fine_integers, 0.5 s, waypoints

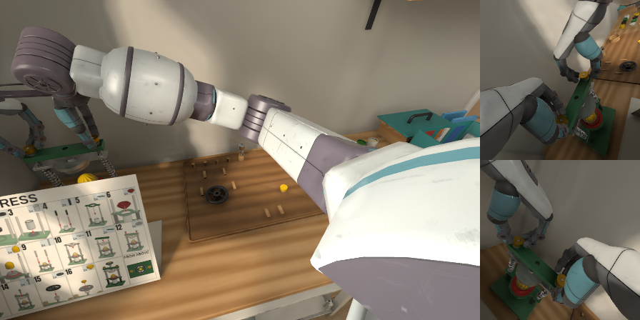R 799 -190 294, 0 1 -100, 93 -37 0, 36, tips 21 30 153, 34 86 155, 9 86 154. L 886 -72 298, 1 1 -100, -30 95 1, 19, tips 24 -36 153, 33 -78 154, 9 -74 153. Base. Head -52 42. Camera 182 -65 638, 46 -59 -66, -79 -62 0
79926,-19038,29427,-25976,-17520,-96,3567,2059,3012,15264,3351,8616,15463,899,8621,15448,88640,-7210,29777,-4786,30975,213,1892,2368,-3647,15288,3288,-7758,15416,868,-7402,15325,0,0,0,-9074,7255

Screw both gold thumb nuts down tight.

79886,-19125,29431,-25968,-17515,-108,3552,2039,2969,15276,3372,8652,15453,852,8681,15456,88426,-7374,29729,-789,31376,220,2297,2031,-3412,15237,3343,-7820,15352,827,-7764,15329,-18,-14,-1,-9069,7256
